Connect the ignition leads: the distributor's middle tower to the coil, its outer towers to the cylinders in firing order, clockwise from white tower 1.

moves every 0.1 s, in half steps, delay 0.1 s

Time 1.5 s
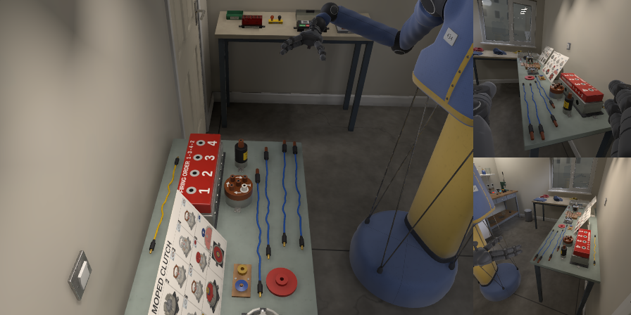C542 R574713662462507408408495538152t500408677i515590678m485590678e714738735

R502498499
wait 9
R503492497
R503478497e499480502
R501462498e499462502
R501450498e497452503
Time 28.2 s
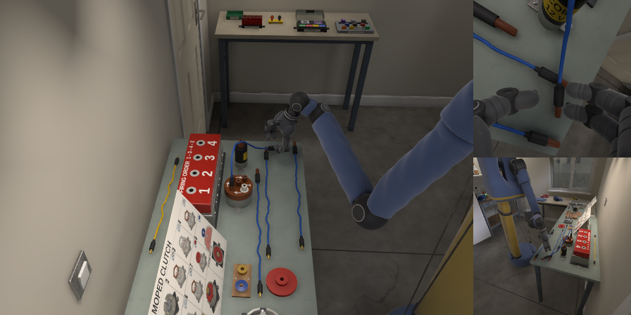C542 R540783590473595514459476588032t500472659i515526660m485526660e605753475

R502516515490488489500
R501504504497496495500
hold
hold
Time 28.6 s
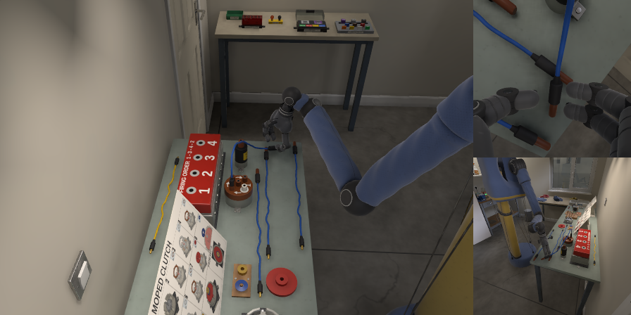C542 R540787594479598507452484586032t500472659i515526660m485526660e602751479

hold
hold
R500512508496504507500
R500526516493506511500
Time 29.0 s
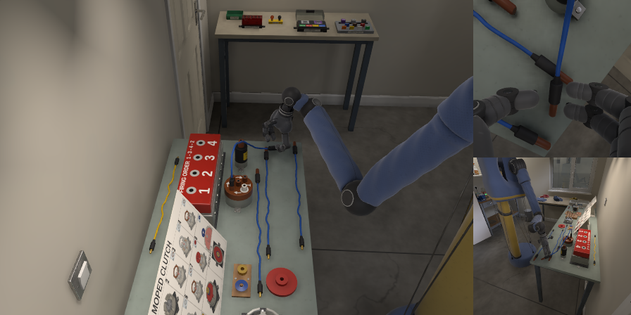C542 R540788594479597507452483586032t500472659i515526660m485526660e602751480

R497530512496504507500
R497528503
R498524499
R496516501
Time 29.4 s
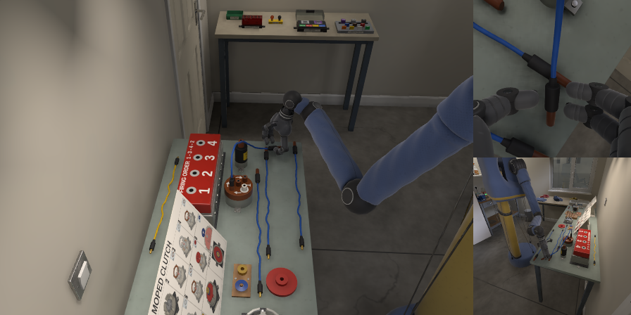C542 R539795596475597505455484588032t500472659i515526660m485526660e606752482

R498508499
hold
hold
hold
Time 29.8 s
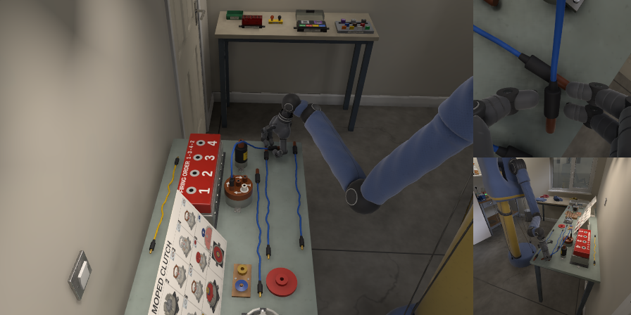C542 R538797596475597505455484588032t500472659i515526660m485526660e607753483

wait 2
R501496498
hold
R501496498
hold
R502496499
R502496499499500502500
hold
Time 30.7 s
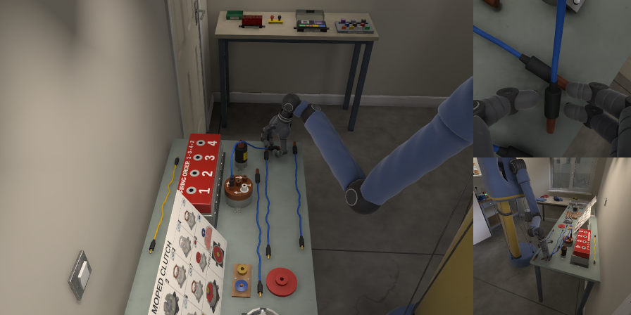C542 R538797596474596505455484588032t500472659i515526660m485526660e607753482

R501496498
Rt500507500i500496500m500496500
Ri500495500m500495500
Rt500506500m500495500
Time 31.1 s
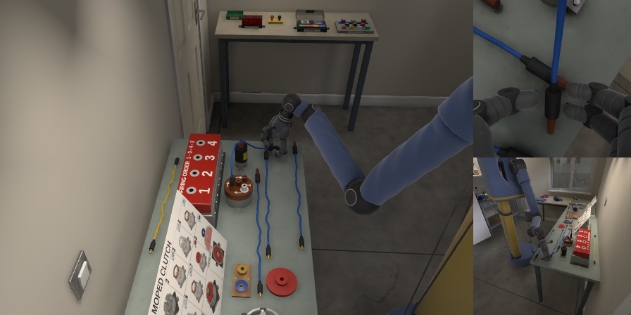C542 R538796596474596505455484588024t500477659i515523660m485524660e606753482

Rt500503500i500495500m500495500
Rt500502500i500495500m500495500
R500496500t500502500m500495500
Rt500498499i500501500m500499500
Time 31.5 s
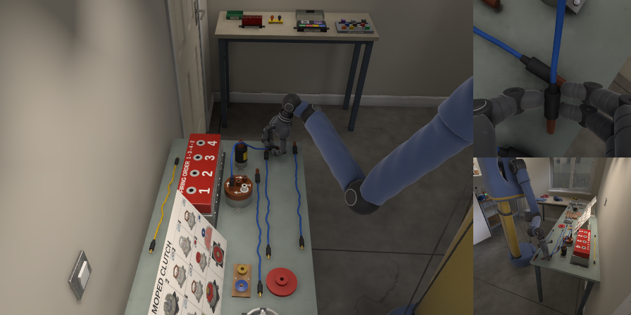C542 R538796596474596505455484588017t500479659i515519660m485519660e606753482

Rt500507495i500494497m500494497
Rt500516490i500487493m500488493
Rt500522486i500482490m500483490
Rt500519488
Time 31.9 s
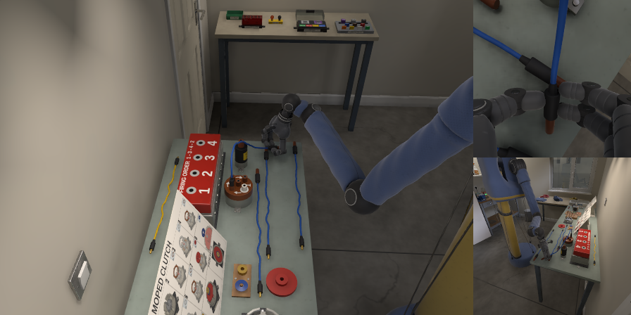C542 R538796596474596505455484588011t500483656i515516658m485516659e606753482

Rt500520488i500483491m500482491
Rt500518490i500484493
Rt500518490i500484493
Rt500519489i500484493m500483492
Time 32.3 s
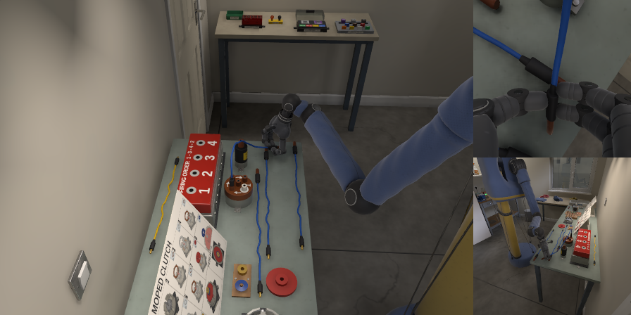C542 R538796596474596505455484588007t500485656i515514658m485514658e606753482

hold
R502494499
R502482499
R501466498501502502500i500483491m500482490
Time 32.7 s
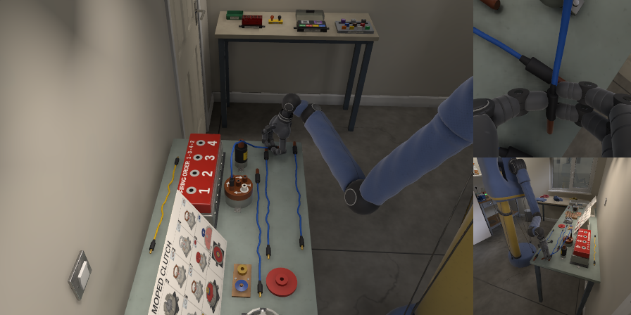C542 R538795596474596505455484588006t500485657i515514658m485514659e605752481

R492450490508510508500
R483436477517518515500
R471428461520524526500
R458422449523526539500e604542462
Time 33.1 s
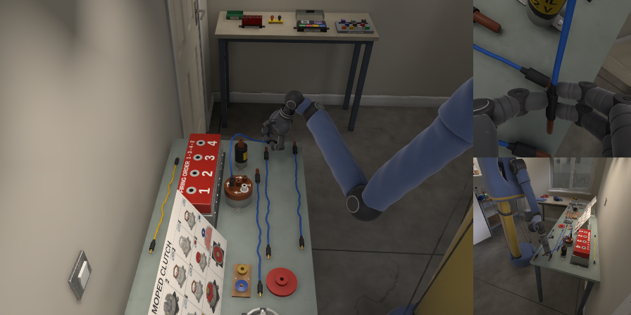C542 R534782591464592518469470590006t500485657i515513658m485514659e611756472

R448424438519522546500t500521487i500482491m500481490e613540464
R443430435509516550500e593530455
R437434435504510553500e560518448
R433440432500504554500e521508431
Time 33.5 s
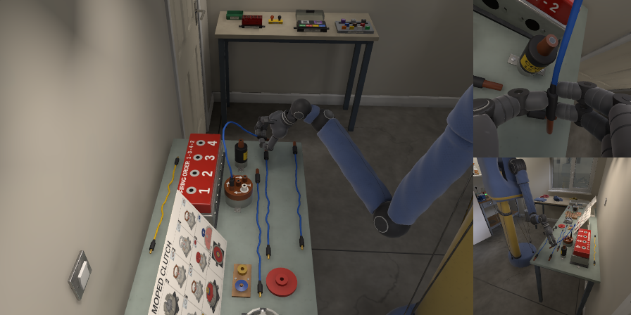C542 R520766578439572533496455589006t500485657i515513659m485514659e630763462

R429444433494500554500e474494420
R424446436488494553500e446484430
R419450441482488553500e436480462
R415454446476482551500
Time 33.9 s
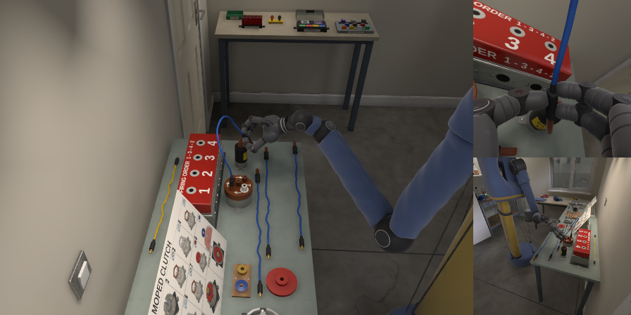C542 R502753564415546526509464593006t500485657i515513659m485514659e620760448

R411460455469476547500
R404466464464470542500
R399478469471472532500e434476567
R396486472478476521500e433472558
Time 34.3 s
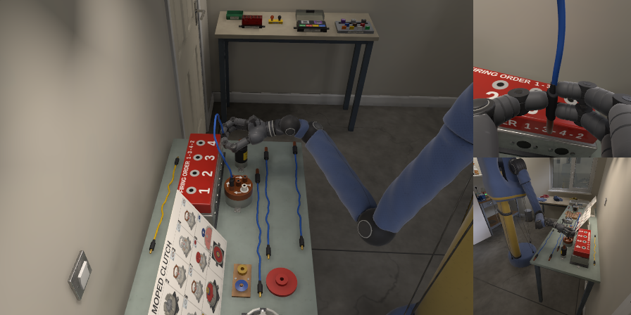C542 R480746555402521502499488599006t500485657i515513659m485514659e607755456

R405496477487482511500e442474547
R420502483493488504500e455476538
R442506486e469482525
R463504492498496499500e479488517
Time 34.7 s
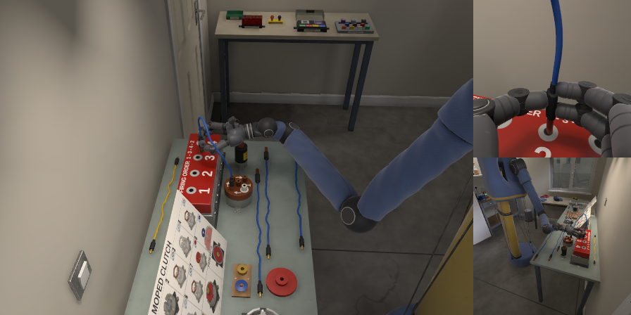C542 R461747551402515491490494599006t500485657i515513659m485514659e597751463

R485502496
hold
Rt500518489i500484492m500484491
Rt500516491i500486493m500485493
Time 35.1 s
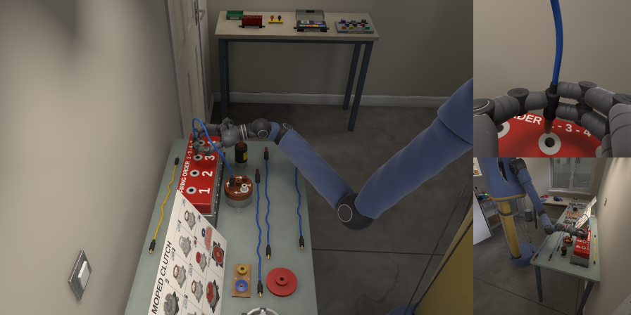C542 R459748550402516490489495599007t500484658i515514660m485514660e596750464

R502496501
Rt500517490m500485492
R505500503502500499500
R512508509504500499500
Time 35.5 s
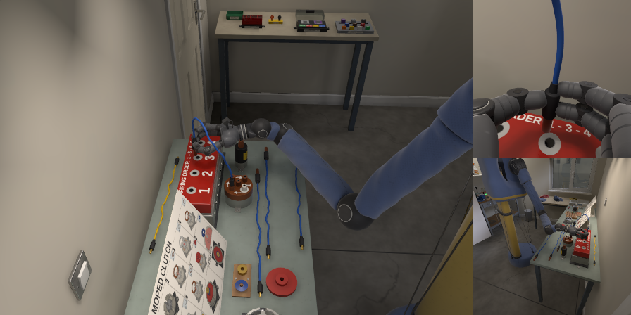C542 R459748551402516490489494599009t500483659i515515661m485515661e596750464

R513510512
R509508506
R504502501
hold
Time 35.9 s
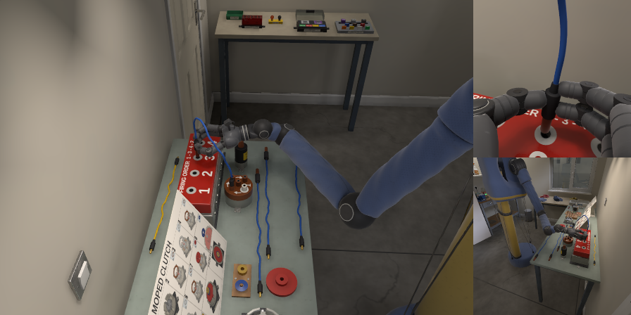C542 R460750552402517490489493599010t500483659i515516661m485515661e598751466

hold
R504496499
hold
R506496502
hold
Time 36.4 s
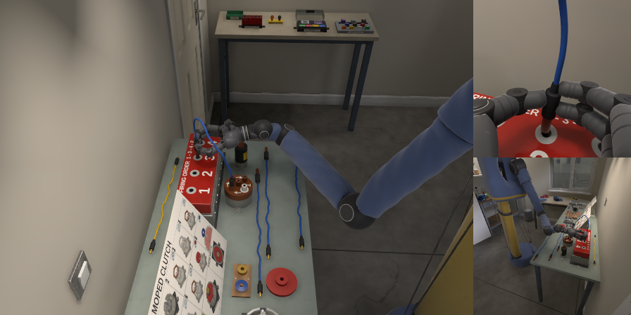C542 R461750552402517490489493599011t500482660i515516661m485515661e598751466

hold
hold
R505498497507500504500
R507500496513500506500
R507500498509500505500
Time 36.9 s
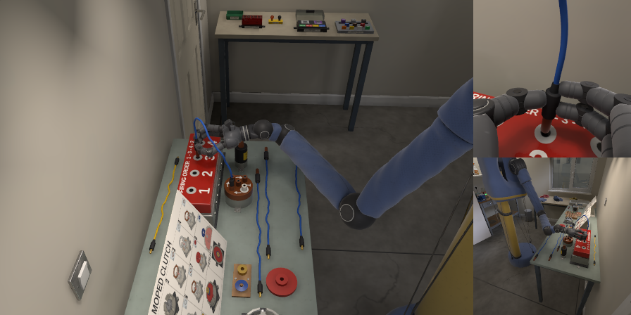C542 R461751552402515491489489599011t500482660i515516661m485515661e599752465

hold
R502500501
R502504501
R502506501
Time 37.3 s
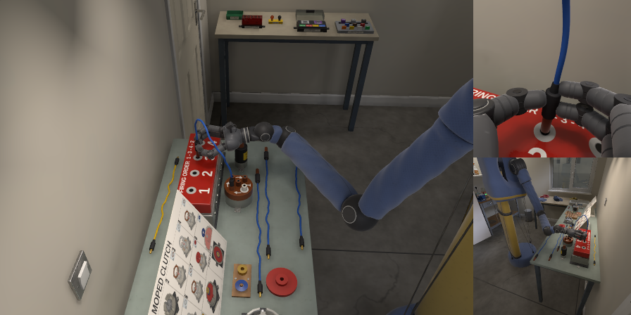C542 R461752551401514491489486598011t500482660i515516661m485515661e600752465

R504506501
R504508501
R504508501
Rt500521486i500481489m500482489
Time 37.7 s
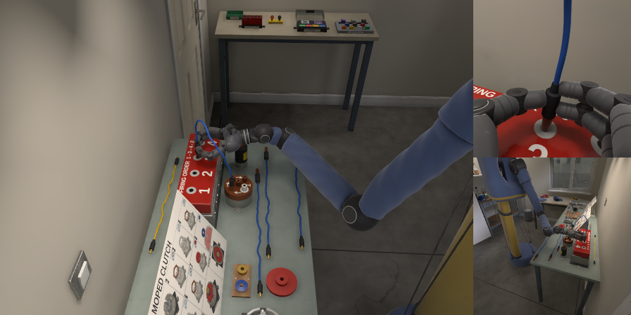C542 R461754552401514491489486598011t500482660i515516661m485515661e600752465

hold
Rt500519488i500483491m500484491
hold
R504498499
R504508499e493496502
R502516501t500520487i500482490m500483490
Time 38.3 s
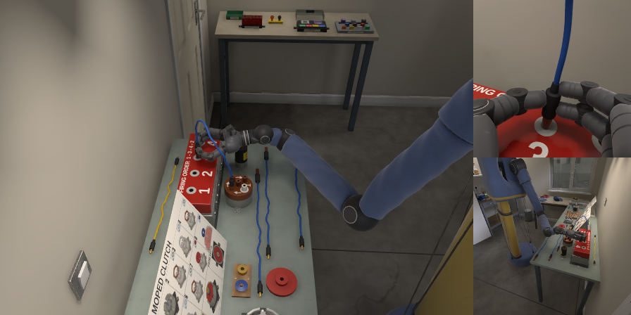C542 R461755552401514491489486598011t500482660i515516661m485516661e600752464

R502520501t500522486i500480489m500481489
R504526499t500524483i500478487m500479487
R504528499t500525483i500477487m500478487
R506534500
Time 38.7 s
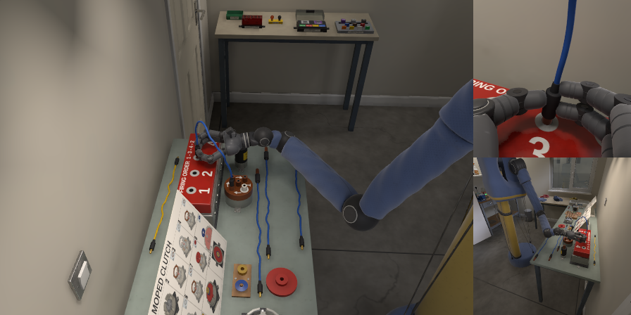C542 R461758552401514491489486598011t500483659i515517661m485515661e600752465

R506540500
R506538500
hold
R507524498
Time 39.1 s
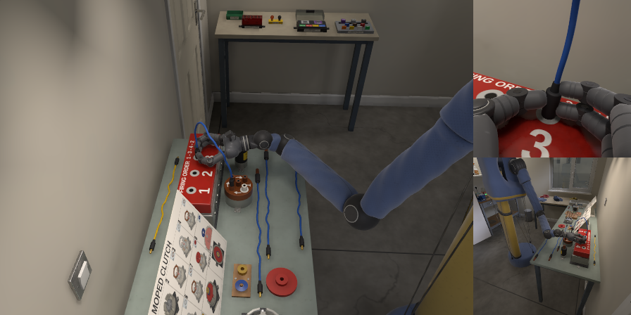C542 R460761552401514491489486598011t500483660i515517662m485515661e601752466

hold
hold
R507516498
R507506498
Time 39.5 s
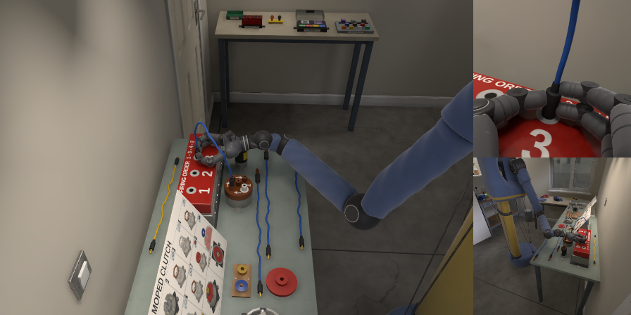C542 R460761552401514491489486598011t500483660i515517662m485515661e601752466

R509498498
R509490498
Re494496498
hold
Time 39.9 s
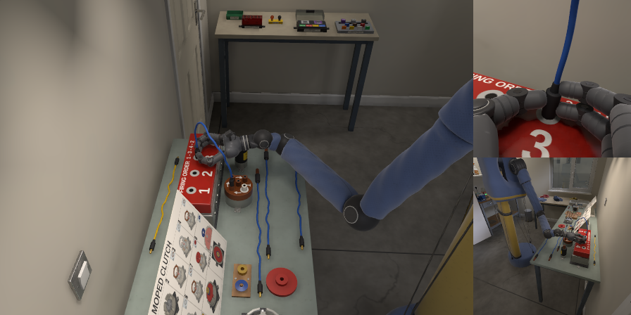C542 R460761552402515491489486598011t500483660i515517662m485516661e601753465

hold
R508494500t500522485i500480488m500481488
R510496501t500513491i500488493m500489493
R522492502t500495498i500505498m500506498
R541488503t500482500i500518499m500518499
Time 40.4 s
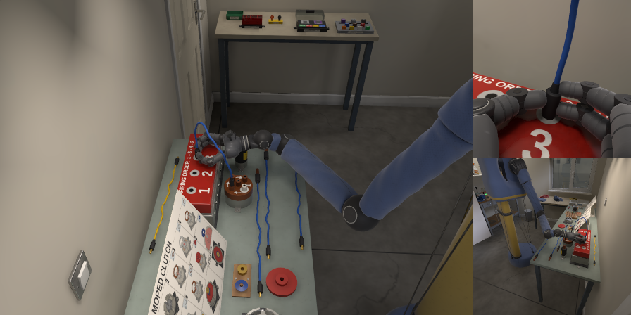C542 R461761552401514491489486598012t500482659i515517662m485517661e601753465

R567488506t500473508i500531512m500531513
R583490508t500470518i500529518m500529518
R597490509t500483515i500517514m500518514e543518501
R612490514m500505506e551520501
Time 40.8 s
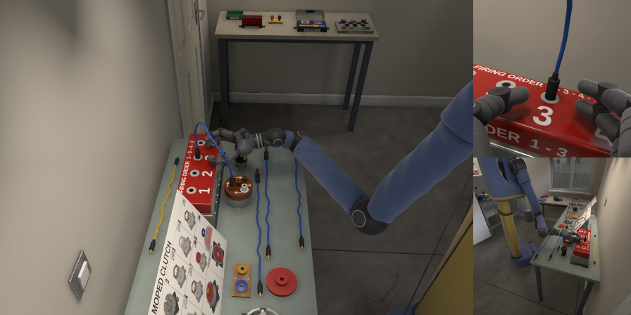C542 R479759553401515492490486598075t500451674i515549677m485549676e611757463

R617490513e560522508
R613490512499500502500t500501500e591528516
R591492502498516501500t500499500i500499500e582524464
R568496485494534500500t500499500e559514389
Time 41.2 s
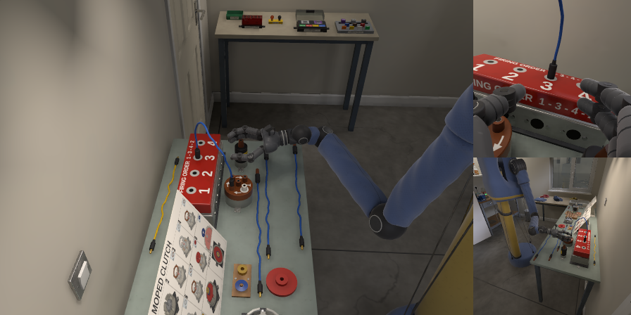C542 R502757555401515497495487599075t500451676i515549678m485548678e628762459

R549498472488546497500e555504351
R538500465483552493500e554492338
R535500462479554492500e544480338
R531500461475550491500e531472355
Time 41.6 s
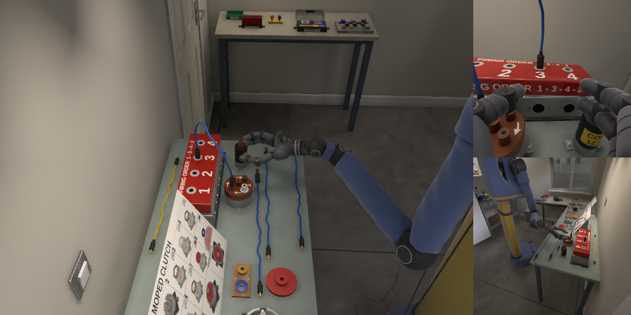C542 R512758549407522529530498595076t500450676i515548678m485548678e640761427

R527502462473544491500e518468379
R525502461474542489500e487458380
R525502455473538491500e452442369
R525504447470536490500
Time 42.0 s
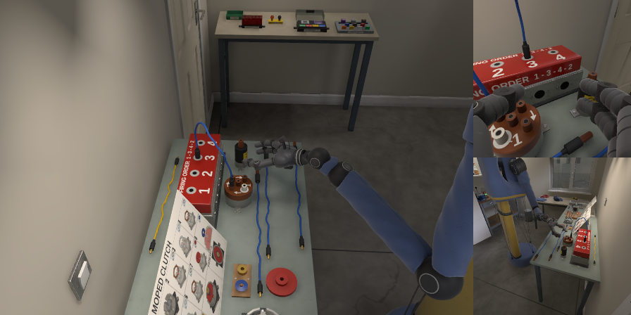C542 R518759541421536549557513581076t500450676i515548678m485548678e639753401

R524504442468534489500
R522506435467532491500
R520510427467532491500
R519512420468530487500
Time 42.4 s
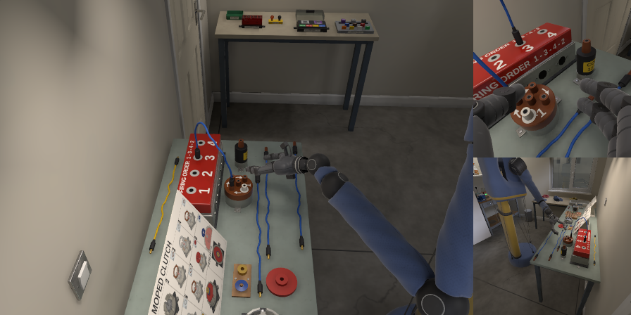C542 R523761527436554555575527561076t500450676i515548678m485548678e625735375

R517512415469528485500
R513514412469526483500
R512516408468526481500e394368432
R511518404467524477500e389360443
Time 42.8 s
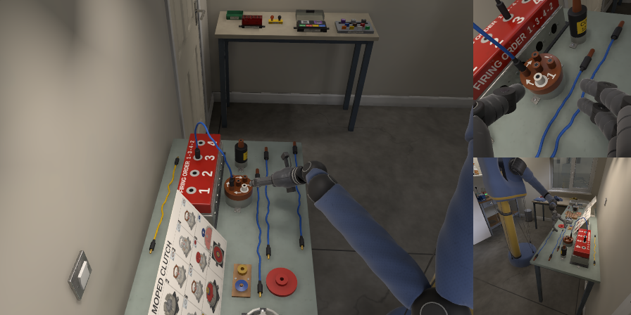C542 R526765508453571551587530539076t500450676i515548678m485548678e608710357

R512520400466524472500e389360460
R513522396463524469500e385360480
R512526393457526466500
R513532392453526460500
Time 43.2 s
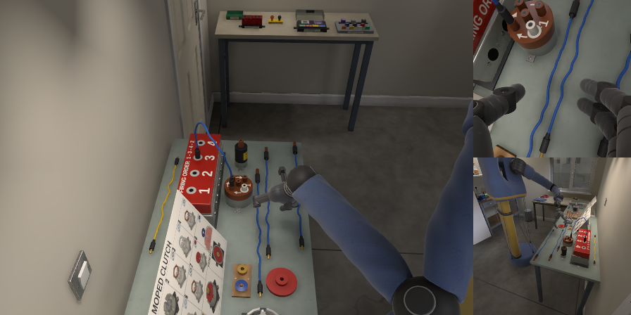C542 R530772485478591536597518515076t500450676i515548678m485548678e587682351

R512538400451522458500e361384556
R510540418453518460500e355382577
R508536440461514467500e375408587
R507524458471510476500e407432576
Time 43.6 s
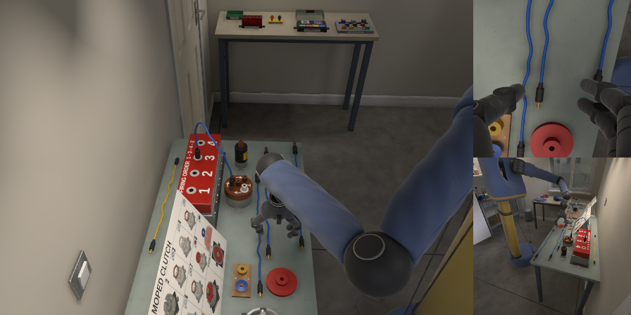C542 R533781465507600507600493499076t500450676i515548678m485548678e561659364

R507514475479506484500e431450562
R504504486e461472539
hold
hold
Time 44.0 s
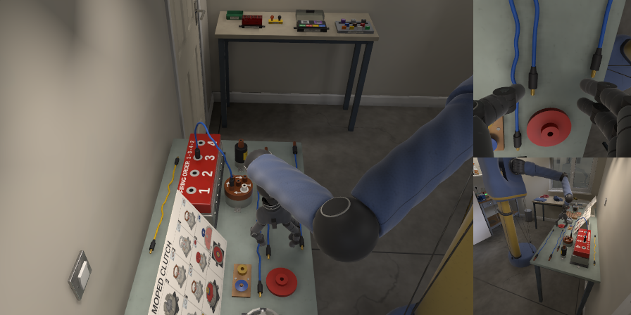C542 R533784462514599498599486498076t500450676i515548678m485548678e552652371

hold
hold
hold
R501498502
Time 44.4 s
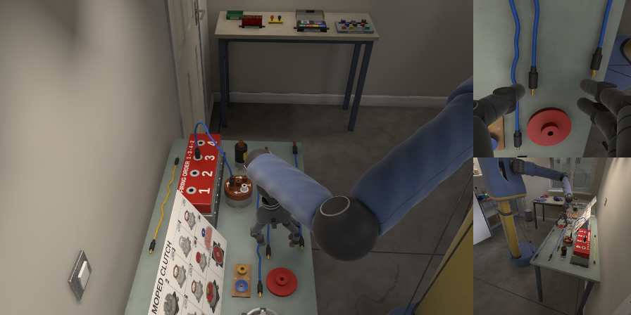C542 R533784462514599497599486498076t500450676i515548678m485548678e552652371

R501498502
R501498502
hold
hold
R504514501498504499500
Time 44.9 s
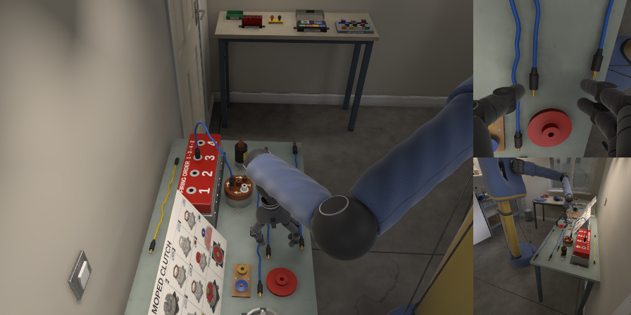C542 R533784462514599497599486498076t500450676i515548678m485548678e552652372

R504530501498506499500
R504534501
R506532500
R508526500
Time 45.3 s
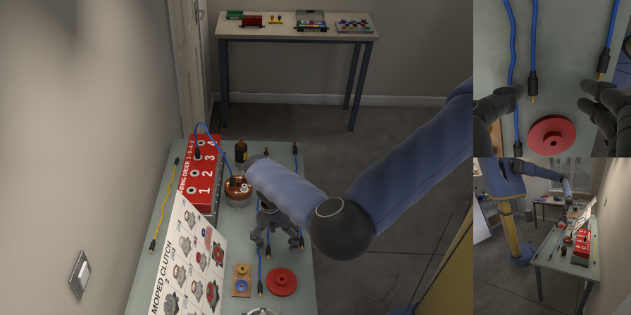C542 R534792462515599496599485495076t500450676i515548678m485548678e551657374

R506516500499500502500
R504508499
R504502501
R506498502
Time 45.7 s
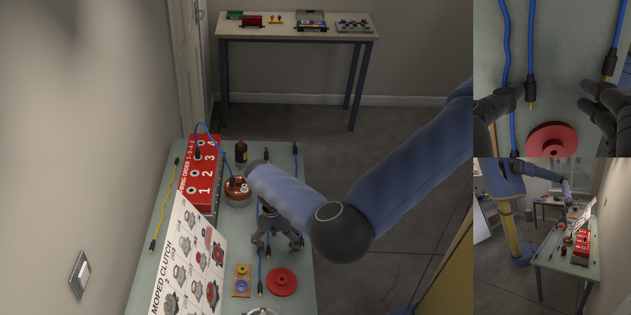C542 R534795462514599496599486495076t500450676i515548678m485548678e552659374

R510498501t500501500
R516498500
R522498502
R524498502
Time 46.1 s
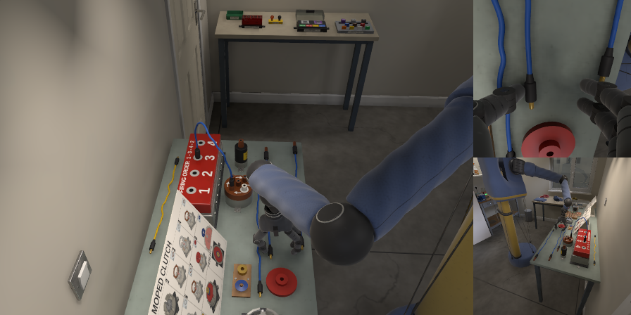C542 R537795462514599496599486495076t500450676i515548678m485548678e553660373

R524496502
R520496501
R515496500i500496496m500496496
R506490500i500488485m500488484
